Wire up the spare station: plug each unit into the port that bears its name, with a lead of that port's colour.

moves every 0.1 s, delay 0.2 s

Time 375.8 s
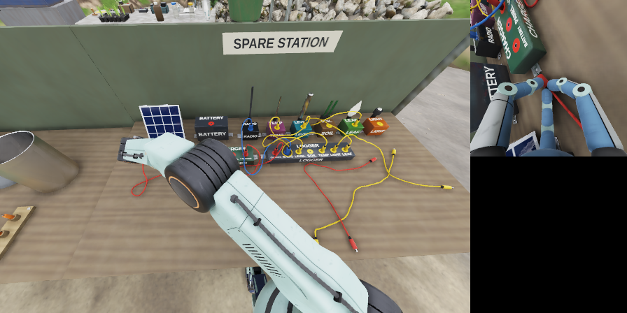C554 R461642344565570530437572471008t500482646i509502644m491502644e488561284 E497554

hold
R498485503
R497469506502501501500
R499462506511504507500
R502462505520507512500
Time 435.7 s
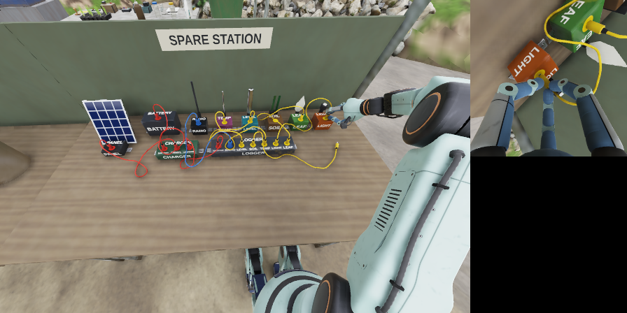C554 R614621398469570564470429564009t500482647i508506645m492505644e588540295 E497554

R501518498
R501517499
hold
hold
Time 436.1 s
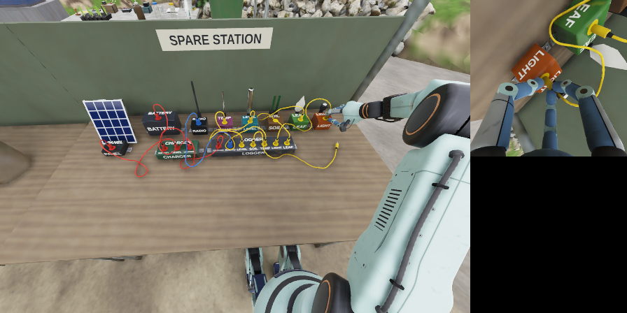C554 R615624398469570565470428563014t500482647i509511645m492511645e589540295 E497554

R499508503
R497502504
R497498505
R497496503i489492494m511493494
R498498502
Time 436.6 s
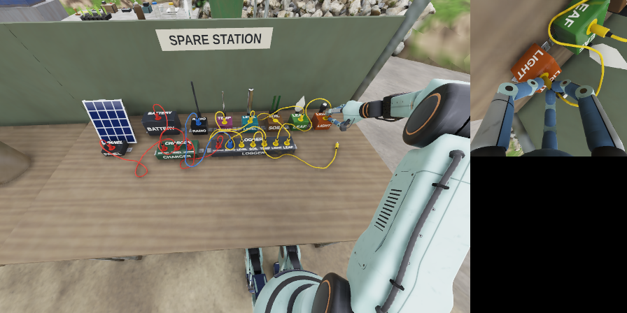C554 R614623398469570564470429563011t500482647i509508645m492507645e589540295 E497554

hold
hold
R500500499i508508502m492508502
R501497497i510509503m491509503
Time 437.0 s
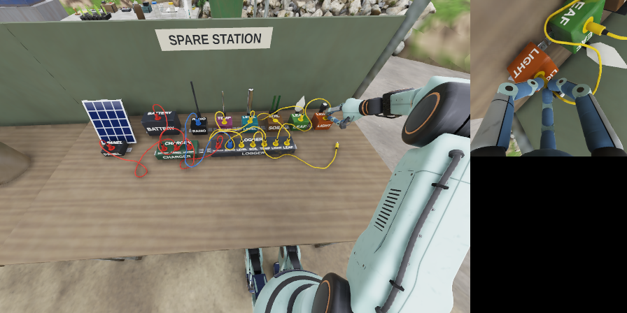C554 R613622398469571563470429564007t500482647i508502644m492502644e588540294 E497554

R505487489i510510503m490509503
R509477481499499499500i504503501m495504501
R509473479498496492500i500499500m500499500
R507475481497493484500
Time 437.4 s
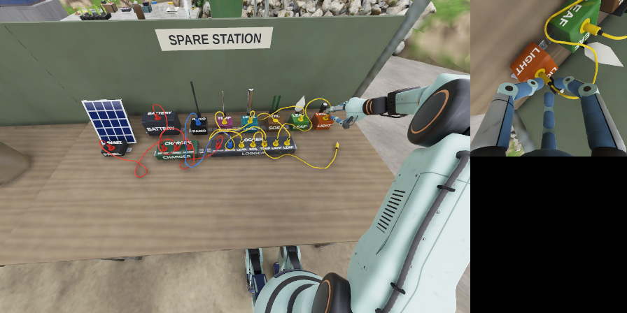C554 R615618395469571563470430564022t500482647i517511647m483510647e588538293 E497554

R502481487495489477500
R500486493494486473500
R498490496493484471500
R496491496493484471500
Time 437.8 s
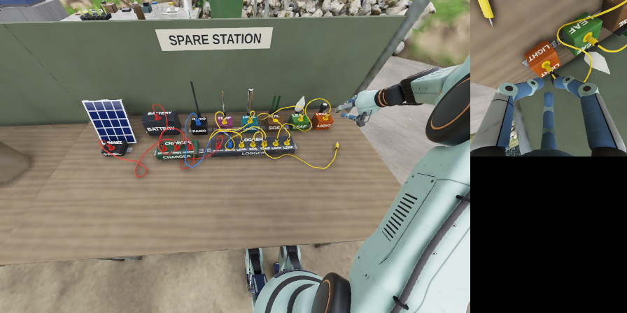C554 R618609388482581556444444562021t500482647i516509647m484509647e583529286 E497554

R496492496494483471500
R495493495494483472500
R495493495493482473500
R494493495493482473500
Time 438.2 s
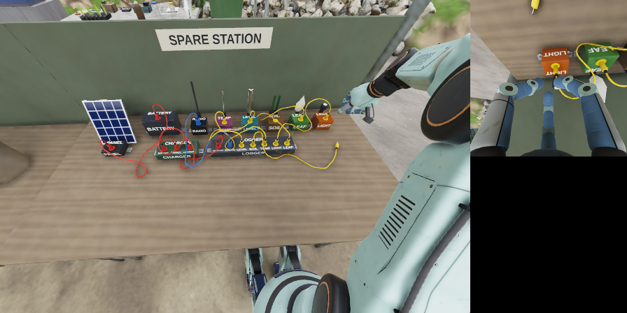C554 R617605386505588547414481546020t500482647i516509647m484509647e575524284 E497554

R493494494494481474500
R491494493494479474500
R491494492493478474500
R490495491493478476500
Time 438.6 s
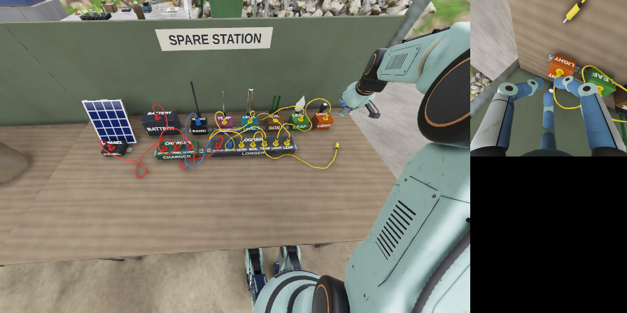C554 R615602383527586544404521519020t500482647i516509647m484509647e568520280 E497554

R488495489493478477500
R486495487493477477500
R483496485493476478500
R480497483493475480500
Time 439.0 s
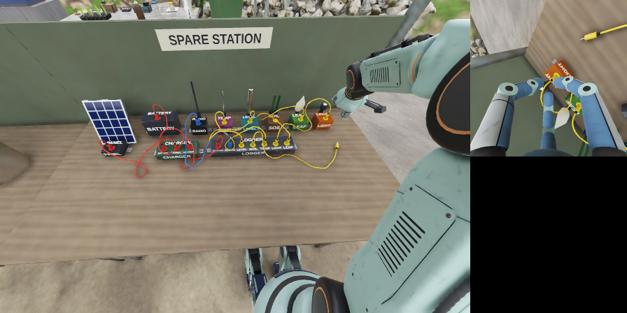C554 R610599379541578548417554484020t500482647i516509647m484509647e562516274 E497554

R475498479492474481500
R470499475493476484500
R468501473495484490500
R470503474497492495500
